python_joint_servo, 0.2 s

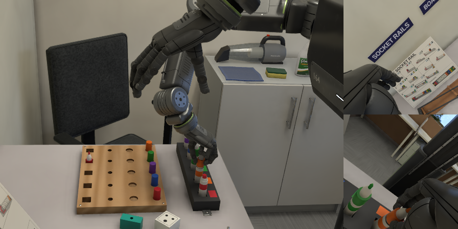R joints 90 28 -131 95 124 -67 -127, 365 -143 102, 1 0 -100, -99 10 -1, 14, tips 12 26 104, 19 53 105, 5 52 105, -9 36 47, -18 35 43. L joints -23 132 35 106 102 -55 45, 529 267 486, 0 0 -100, -100 0 0, 81, tips 13 10 103, 18 -89 104, 3 -90 105, -11 -90 102, -24 -88 86. Torso joints 828. Base. Camera 621 836 720, -15 -89 -43, -99 13 7
right.servo_j([1.575, 0.492, -2.278, 1.665, 2.169, -1.161, -2.208])
right.gripper.move(0.014)
right.move_thumb(0.012, 0.026, 0.104)
right.move_index(0.019, 0.053, 0.105)
right.move_middle(0.005, 0.052, 0.105)
right.move_ring(-0.009, 0.036, 0.047)
right.move_little(-0.018, 0.035, 0.043)
left.servo_j([-0.403, 2.300, 0.606, 1.858, 1.789, -0.958, 0.779])
left.gripper.move(0.081)
left.move_thumb(0.013, 0.010, 0.103)
left.move_index(0.018, -0.089, 0.104)
left.move_middle(0.003, -0.090, 0.105)
left.move_ring(-0.011, -0.090, 0.102)
left.move_little(-0.024, -0.088, 0.086)
torso.move(0.828)
base.move(0.000, 0.000, 0.000)

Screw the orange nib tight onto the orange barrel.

right.servo_j([1.517, 0.708, -2.198, 1.751, 2.191, -0.933, -1.824])
right.gripper.move(0.000)
right.move_thumb(0.013, 0.036, 0.101)
right.move_index(0.019, 0.047, 0.104)
right.move_middle(0.005, 0.049, 0.103)
right.move_ring(-0.008, 0.035, 0.047)
